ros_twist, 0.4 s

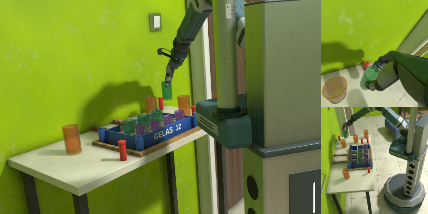R 758 136 151, 9 33 -94, 96 -27 0, 43, tips 15 17 124, 21 76 126, 4 74 125. Base. Camera -848 504 411, 96 -19 -22, -22 -97 -8

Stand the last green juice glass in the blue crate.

twist: {linear: {x: -0.215, y: 0.049, z: 0.047}, angular: {x: -0.01, y: -0.01, z: 0.13}}
gripper: {position: 0.028}
thumb: {thumb_x: 0.000, thumb_y: 0.000, thumb_z: 0.000}
index: {index_x: 0.000, index_y: 0.000, index_z: 0.000}
middle: {middle_x: 0.000, middle_y: 0.000, middle_z: 0.000}
cmd_vel: {linear: {x: 0.000, y: 0.000}, angular: {z: 0.000}}
